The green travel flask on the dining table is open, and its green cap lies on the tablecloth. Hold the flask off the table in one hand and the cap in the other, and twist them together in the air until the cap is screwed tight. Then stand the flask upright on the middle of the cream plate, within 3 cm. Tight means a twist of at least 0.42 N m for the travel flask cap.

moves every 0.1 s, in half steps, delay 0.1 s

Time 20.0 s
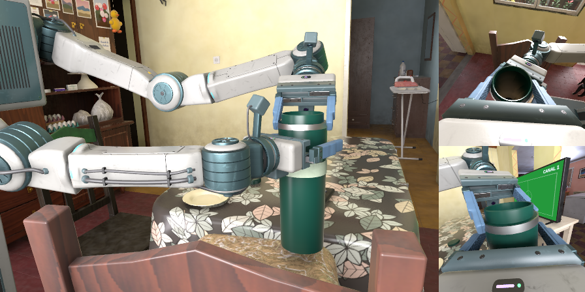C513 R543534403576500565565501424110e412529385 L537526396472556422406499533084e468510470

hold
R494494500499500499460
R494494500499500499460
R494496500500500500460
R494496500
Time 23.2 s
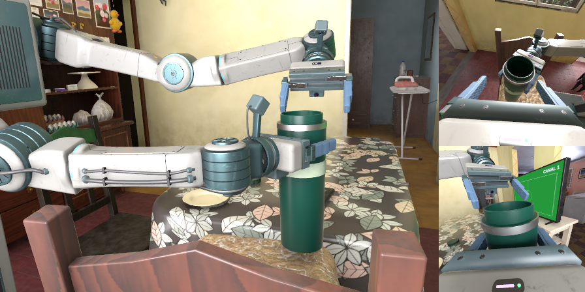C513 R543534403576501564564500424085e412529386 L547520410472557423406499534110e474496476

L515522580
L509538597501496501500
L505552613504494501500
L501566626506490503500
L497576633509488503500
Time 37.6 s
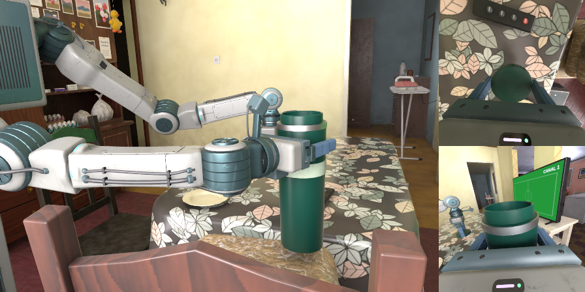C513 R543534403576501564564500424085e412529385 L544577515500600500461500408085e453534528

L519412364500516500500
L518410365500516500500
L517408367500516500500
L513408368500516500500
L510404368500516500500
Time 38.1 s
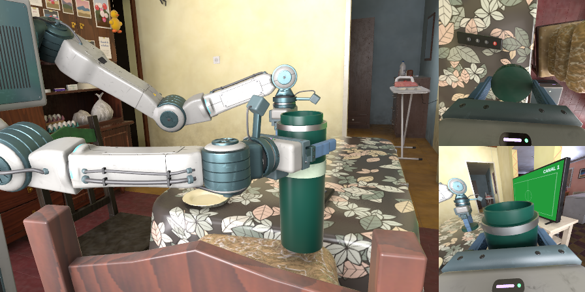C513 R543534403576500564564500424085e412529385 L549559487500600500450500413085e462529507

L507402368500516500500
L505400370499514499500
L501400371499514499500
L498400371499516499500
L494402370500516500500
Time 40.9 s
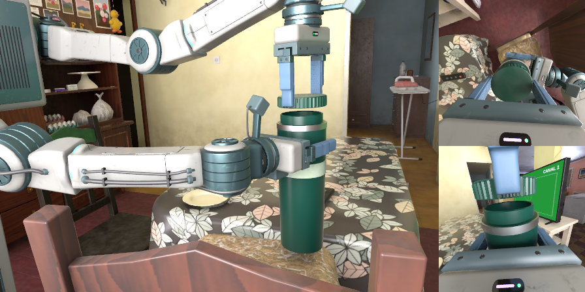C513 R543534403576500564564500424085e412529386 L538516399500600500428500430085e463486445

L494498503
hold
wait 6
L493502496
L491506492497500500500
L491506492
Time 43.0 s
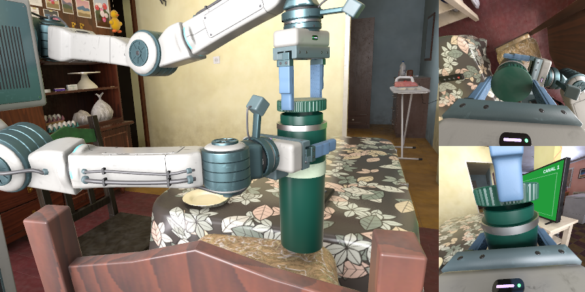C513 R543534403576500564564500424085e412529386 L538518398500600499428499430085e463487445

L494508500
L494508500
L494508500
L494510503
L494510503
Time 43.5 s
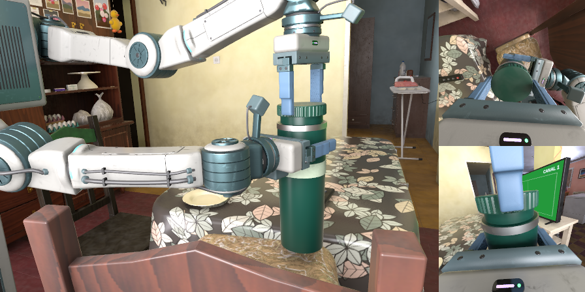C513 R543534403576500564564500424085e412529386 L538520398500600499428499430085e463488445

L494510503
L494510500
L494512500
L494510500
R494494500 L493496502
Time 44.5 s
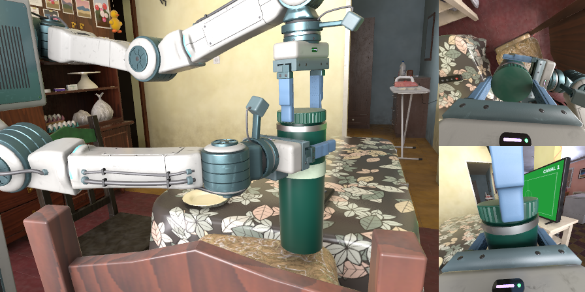C513 R543535403576501564564500424085e412529385 L538523398500600499428499430085e462490445

L496496502500520500500
L496496502499544499500
L494496503500580497500
L494496503500610497500
L494498503500630497500
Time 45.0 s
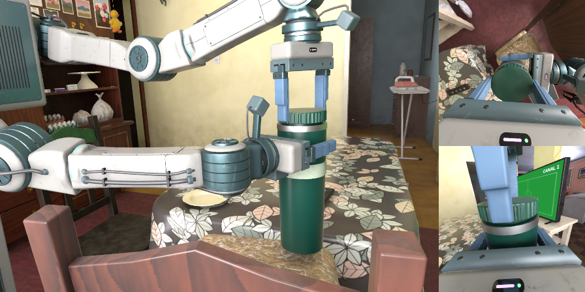C513 R543535403577501564564500423085e412529386 L538523398500600499411499453085e462490445

L496498502500638497500
L496496502500640497500
L496496502500640497500
L497496503500642497500
L497496503500642497500
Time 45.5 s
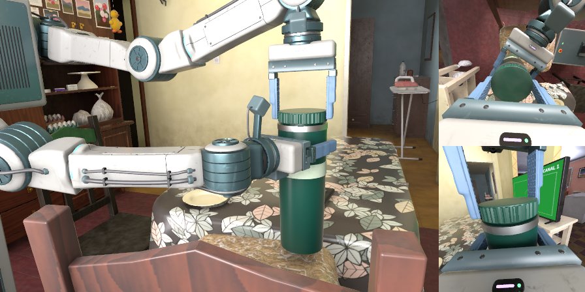C513 R544535403577501564564500423085e412529386 L537523398499600499413500549085e462490445

L497496503501642496500
L497498503500640494500
L499498501500640494500
L499498501498640496500
L499496501498642496500
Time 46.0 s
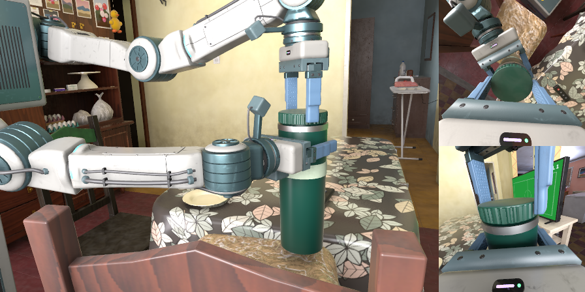C513 R544535403577501564564501423085e412529385 L537523398499600499496501600085e462490445

R492494503 L499496501498642496500
L500496500500642494500
L499498499500640494500
L499496499498640496500
L499496499498640496500
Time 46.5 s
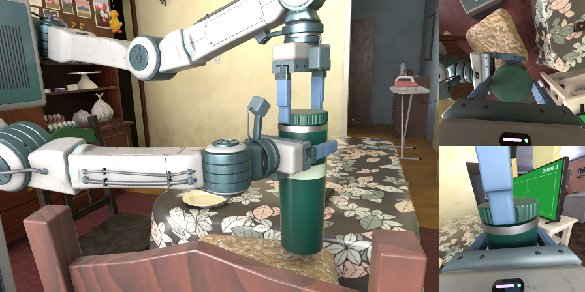C513 R544535403577500564564501423085e412529385 L537523398498600500583501556085e463489446

L499496499498642496500
L496496499498638496500
L496496499498624496500
L496496499498604496500
L496496499498582496500
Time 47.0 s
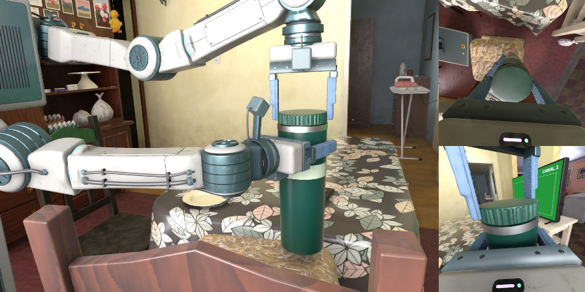C513 R543535403577500564564500423085e412529385 L538523398499600500593501464085e462489445

L496496499499562499500
L494496497499540499500
hold
hold
hold
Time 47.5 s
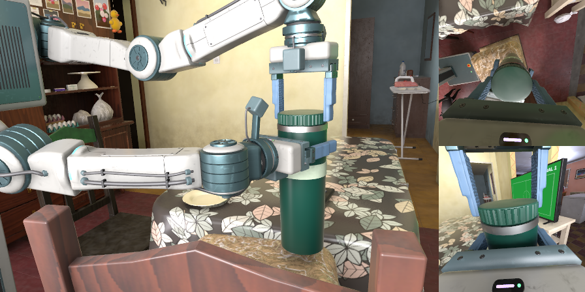C513 R544535402578500563563500422085e411530386 L538524398500600500576500436085e462489445

hold
L493496499499506499525
hold
hold
hold
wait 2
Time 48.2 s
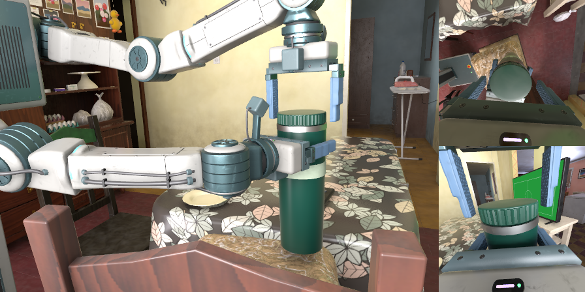C513 R543535403576500564564500424085e412529385 L538523398500600499575500434110e462490445

L496494502
L496488502
L496476502
L494462503499498501500
L494442503494496503500
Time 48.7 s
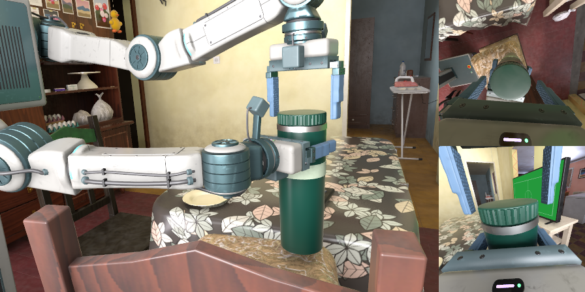C513 R543535403576500564564500424085e412529385 L538522398500600499575499433110e462489445

L494420503490494504500
L496400504485494507500
L494386506479492510500
L494384506469488515500
L493394507462484519500
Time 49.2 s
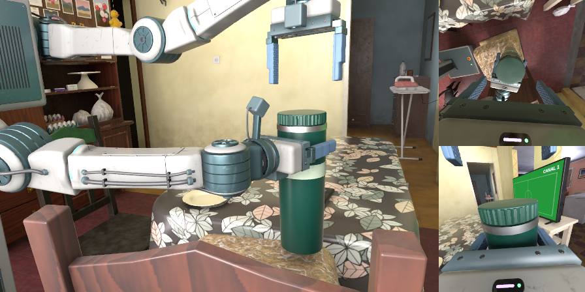C513 R543535403576500564564500424085e412529385 L538504398495599490578497437110e465480447

L496418510455482524500
L497444511448480528500
L499470513444478530500
L500490517440476531500
L500508520440476531500
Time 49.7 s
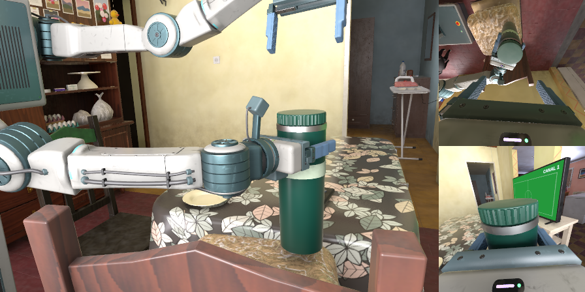C513 R543535403576500564564500424085e412529385 L538491400482588455587493451110e471476457

L498524523443478531500
L498546523447480530500
L499568521454482525500
L499590518459486522500
L499604513466488518500
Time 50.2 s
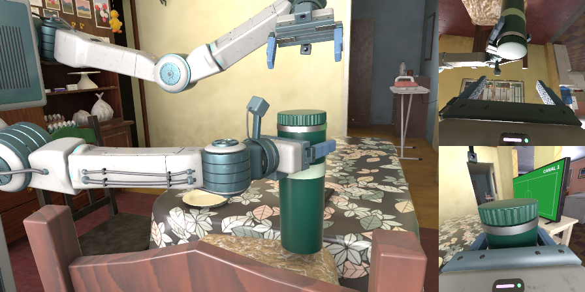C513 R543535403576501564564500424085e412529385 L539499404476560423594496467110e472498472

L496606504475490515500
L491598492482490510500
L488580478487492507500
L484560465492496503500
L484540459
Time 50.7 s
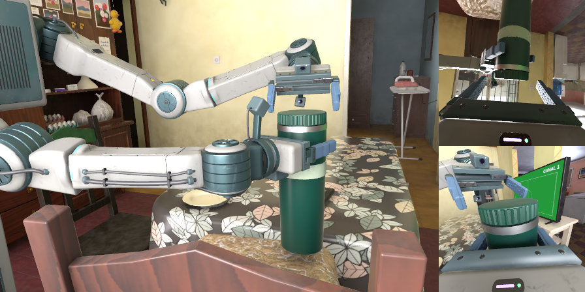C513 R543535403576501564564500424085e412529385 L539520404477544413597500474110e467515478

L483528457497500500500
L486518465
L489510473
L491504483500500500460
L493500490500500500460
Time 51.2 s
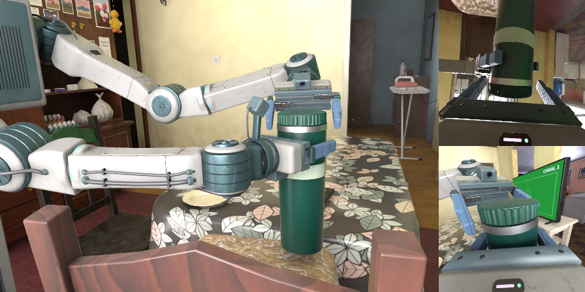C513 R543535403576500564564500424085e412529385 L537526396477542412597500474110e465518474

L494496497500500500460
L494496500500500500460
L496496502501498499460
L497496500501498499490
L497496500501498499490
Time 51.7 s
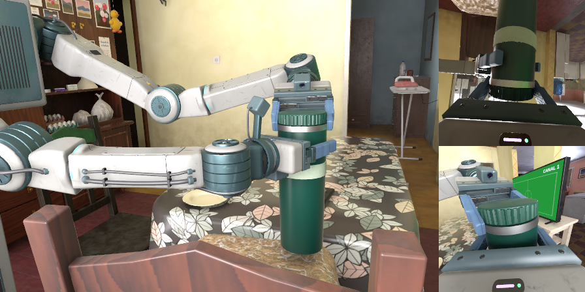C513 R544535403576500565565500424085e412529385 L537526396477542412597500474085e465518474

L497496500500500500490
hold
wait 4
R492494500499500499525
hold
hold
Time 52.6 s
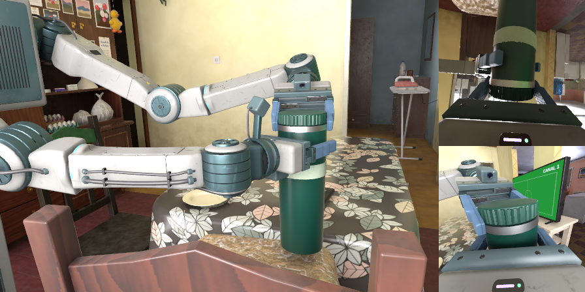C513 R544535403577501564564500423085e412529385 L537526396476542412597500474085e465518474

hold
R494498500500500500500
hold
R493496496
R486496492
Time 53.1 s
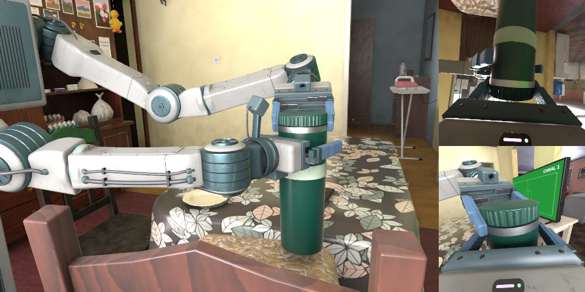C513 R543535403576501564564500424110e412529386 L537527396477542413597500474085e465518474

R474496481
R461494468
R450488457501500499500 L496492502500498500500
R439478450 L497490506500494500500
R437460451 L502486513501486499500
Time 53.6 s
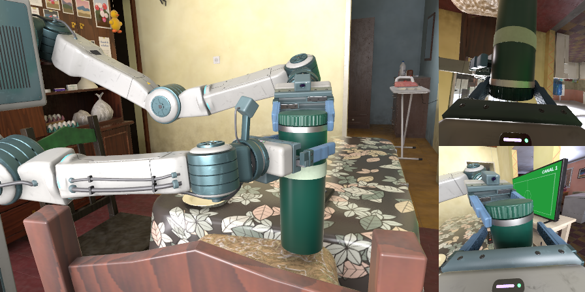C513 R538534398577501564564500423110e408535385 L537526396477542412597500475085e465518474

R441438458 L506484522501478499500
R454412467 L509478537501468499500
R468388478 L511470552500458500500
R480370489 L511466569500448500500
R487356493 L510466582500438500500
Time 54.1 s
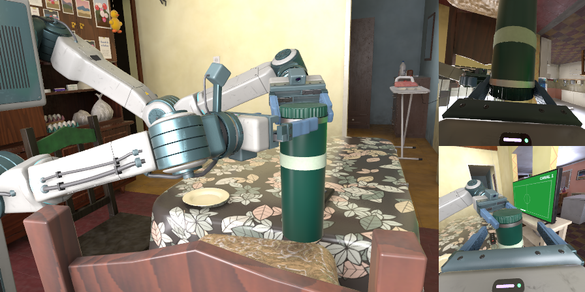C513 R528519390577500564564500423110e402541383 L540523402496544410600500496085e461526479

R489358495 L506472595500432500500
R484368490 L504478606500426500500
R480400486500500500500 L498490615499424499500
R476438482 L493500623499422499500
R476490482 L486508630499422499500
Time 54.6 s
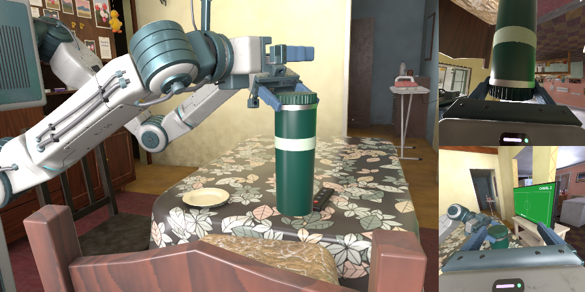C513 R526493388577501564564500423110e407535380 L542520424541545421589500546085e450542495

R476540482 L478512636499422499500
R480586486 L471514641499422499500
R486616489 L462514644499422499500
R490634493 L454512647499422499500
R491638495 L445510650500422497500
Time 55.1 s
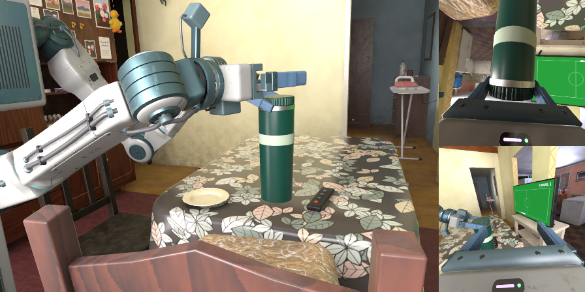C513 R522506385576501564564500424110e402540379 L537523453577545455551500586085e435554513

R490628496 L437508653500422497500
R490610496 L428504650501424499500
R491586497 L420504648501424499500
R494560497 L413508643499424499500
R494536497 L407516641499426499500
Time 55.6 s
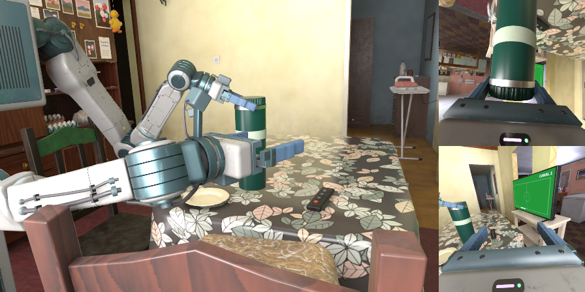C513 R521531385576500564565500424110e395547380 L523525484590544502498499600085e422559526

R494516497 L401526635499428499500
L397536628500430500500
L392546621500432500500
L391554611500436500500
L393558600500440500500
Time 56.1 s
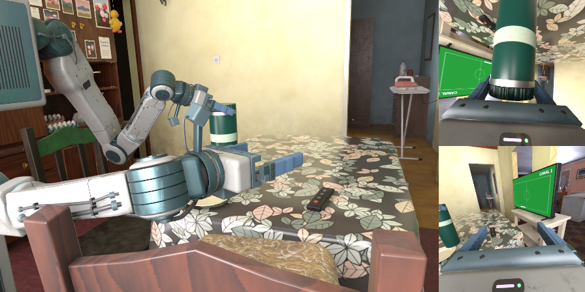C513 R521534385576500564564500424110e394547380 L503532511578543544451500587085e408561536

L404558586501448501500
L418556568503456500500
L439552550503468500500
L458546532501478501500
L475536518
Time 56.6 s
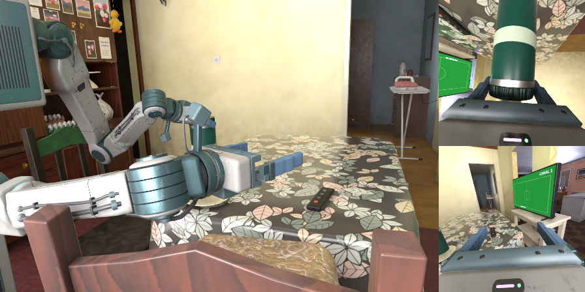C513 R521534385576500564564500424110e394547380 L486544527561542567426500567085e394562543

L486524506
L493514502500498500500
hold
hold
hold
